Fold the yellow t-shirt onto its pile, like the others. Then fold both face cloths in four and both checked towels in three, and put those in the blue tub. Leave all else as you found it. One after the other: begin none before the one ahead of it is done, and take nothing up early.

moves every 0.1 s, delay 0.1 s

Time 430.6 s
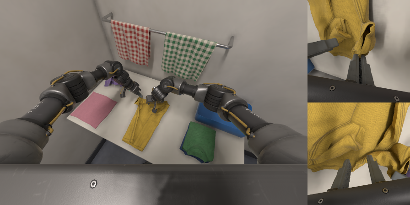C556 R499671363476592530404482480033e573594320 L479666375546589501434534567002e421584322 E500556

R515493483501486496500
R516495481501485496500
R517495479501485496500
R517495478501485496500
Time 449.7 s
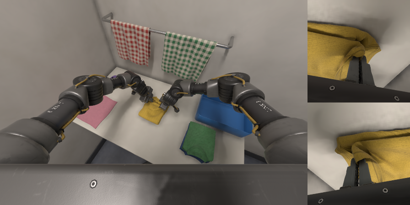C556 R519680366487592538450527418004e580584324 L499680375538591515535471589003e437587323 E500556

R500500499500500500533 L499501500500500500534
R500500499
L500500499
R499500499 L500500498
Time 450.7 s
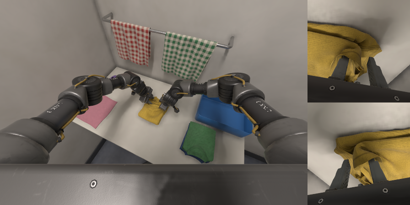C556 R519680365487592538450527418037e580584324 L499680375538591515535471589037e436587323 E500556

R501500502502501499500 L501500503502499499500
R503500506504502498500 L503500507503498498500
R505500512505501498500 L506500511503498498500
R508501517504501498500 L510500516503499499500
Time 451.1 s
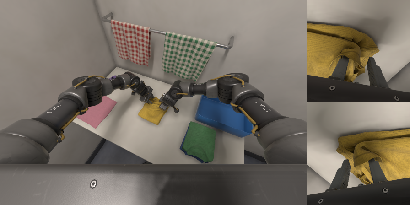C556 R520680368489590542449532420037e580585324 L500680378539590519532467589037e438588322 E500556

R512502522503501498500 L512501521503499499500
R514502524503501499500e498497502 L514502524503499499500
R513501522503500499500 L512503521503498499500
R511500518503500499500 L510501518503498499500e548503488
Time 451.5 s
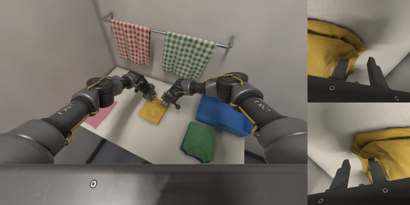C556 R525680377492588546449536422037e579583324 L505681386541588523530463588037e454589320 E500556

R507499509 L505498512502499499500e531501491
R504496502 L502494505
R502490496 L495491500500500500500
R501484493499500501500 L492485498499500500500
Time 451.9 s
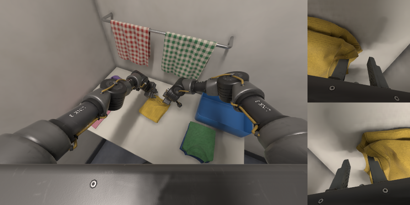C556 R527679379492588548449537423037e580582324 L506679389541588524530462588037e458588320 E500556

R501481490 L489480496
R500480488499500501500 L489479493498501499500
R500483488 L490481493
R500487490 L492487493
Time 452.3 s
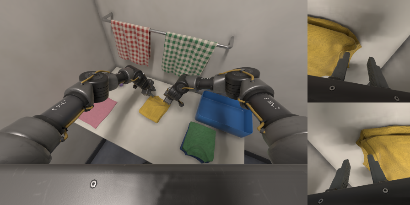C556 R528671375491588546449536422037e586578325 L502671387542588523530463588037e442582325 E500556

R499493494500500501500 L495493496
R499498498
L500500500
hold
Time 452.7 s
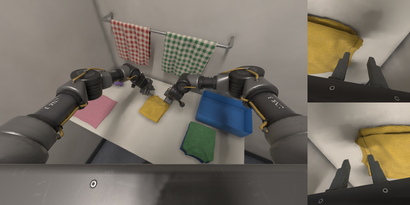C556 R527669373490588546448535422037e588577325 L501669386542588522530463588037e438581325 E500556

hold
R500500498499502501500 L498500499499498500500
R500500496499504502500 L497500499497495500500
R500500495498507503500 L496500498496492499500
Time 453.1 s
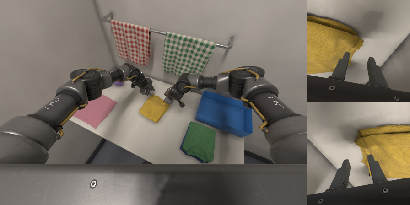C556 R528669372490588546445534423037e588578325 L500669386541588522527465590037e438581325 E500556

R500500494497509505503 L495500497495490499503
R500500493497511506500e502503499 L494501497493488499500
R500501492497512506504 L494501497493487498504
R500501492497513506500 L494501497493487498500
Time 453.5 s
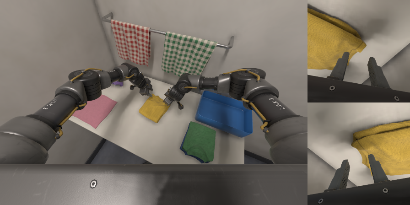C556 R527669369490589544431525432041e589579324 L497669385540589521510473596041e436582325 E500556

R500501492497513506500 L494500497493486498500
R499501493497512506500 L496501497493486498500
R499501494497512506500 L496501497492487498500
R500502494497513506500 L496501498492486498500
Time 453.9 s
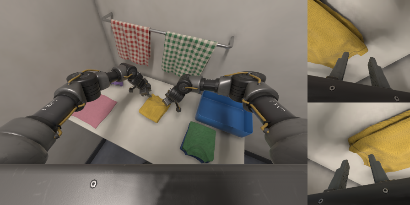C556 R527669366490590541418516445041e591582323 L495669384538590519489484598041e435583324 E500556

R500502494497513506503 L497502497493486499503
R499501495497513506500 L497502497493486499500
R498501496497513506500e500504498 L498501498493487498500
R498502497497513506500e500503498 L499502498494487498500
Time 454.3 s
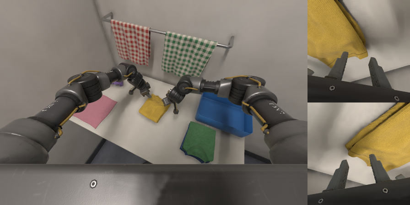C556 R527670364489591539407505463044e591585321 L494670383537591517468495595044e436585324 E500556

R498502497498514506500 L500502498495486498500
R499503496498515506500 L500503498495486499500
R499503496498514505500 L499503498495487499500
R499503498498514505500 L500503498495486499500
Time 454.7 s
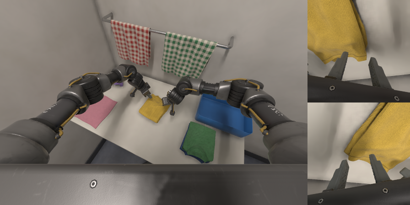C556 R526672363490592538402496483044e591588320 L494672382535592517449503586044e436587323 E500556

R498504497498514505500 L500503498495486498500
R498504497498515506500 L500504498495486498500
R498504498498514506500 L500505498495487499500
R499505498498514505500e498506498 L501505498495487499500
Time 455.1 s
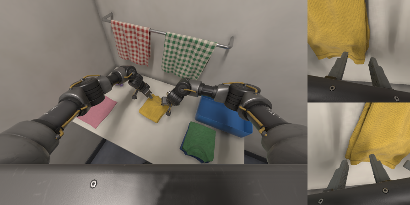C556 R526673362490592537401487505044e591592318 L494674381534593517433511573044e437589322 E500556

R499505498498514505500e497506498 L501505498495486498500
R499505499498514505500e498507497 L501505498496487498500
R499504499498512505500 L502504498496489499500
R499503500499509504500 L502503499497491499500
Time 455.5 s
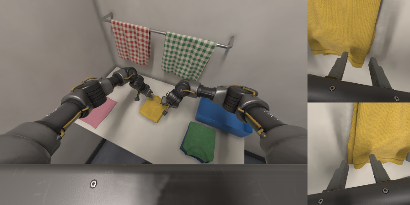C556 R525675361491593536405481526044e590595317 L495675380533593517420517558044e439591321 E500556

R500502500499506502500e499508496 L502502499498494499500
L501501499499497500500
R499500500500501500500
hold
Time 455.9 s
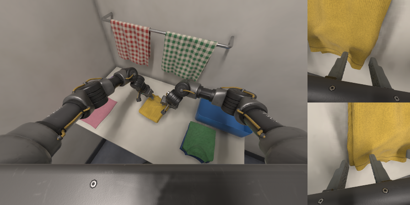C556 R525676361491593536407479531044e589597316 L495676380532593517417518553044e439592320 E500556

hold
R500502499 L500502500
R500505499 L500505500
R500508500 L499508500
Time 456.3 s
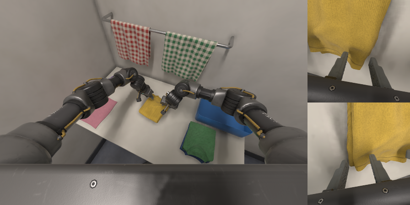C556 R525677361491593536407479531044e589597315 L495677380532593518417518553044e440592320 E500556

R500510500500500499500 L499510500500500501500
R500512499 L498511500
R500512499499500499500 L499512500
R500512500499500499500 L499512499
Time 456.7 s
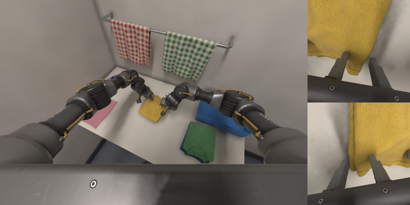C556 R525682361492593535407481531044e587599314 L494682380531593517417518553044e443593319 E500556

R499511500 L499511500501500501500
R499508499500500499500 L499508500
R500506499 L500506500
hold
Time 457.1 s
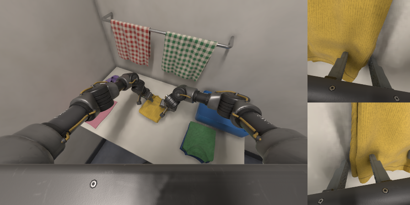C556 R525686361494593535407482531044e585601314 L494685380531594518417517553044e446595319 E500556

L500502500
hold
hold
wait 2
R500502500 L500501500
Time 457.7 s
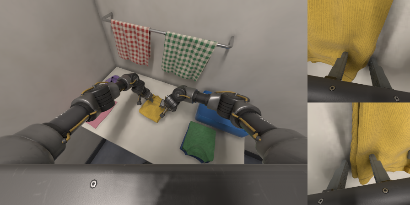C556 R525686361494593535407482531044e585601314 L494686380530594518417517553044e446595319 E500556

R500503500 L500502500
R500504500 L500503500
R500504500
R500504500
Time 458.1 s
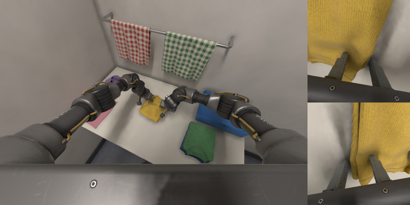C556 R525687361494593535407482531044e585602314 L494686380531593518417517553044e447595319 E500556

L500503500
hold
R500504500499500500494 L500503500500500500495
R499504500500500501500 L500503500499500500500
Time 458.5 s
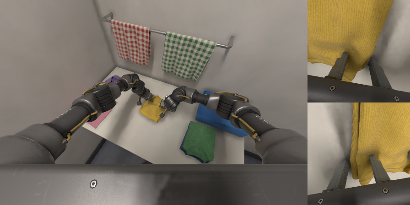C556 R525687361494593535407482532044e585602314 L494686380531593518417517553040e447595319 E500556

R498504501501500502488 L501504499499500499493
R497503502501500503500 L502504499499500498500
R498503502500500502494 L500504500499500498493
R496504503501500502500 L501504500499500499500
